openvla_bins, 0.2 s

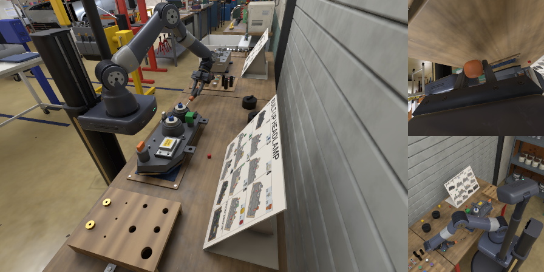R -49 -255 1116, -36 93 -2, 85 31 -43, 32. Base. Camera 1417, -3 -78 -63

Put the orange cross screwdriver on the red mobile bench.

131 137 140 128 127 129 0 128 128 128
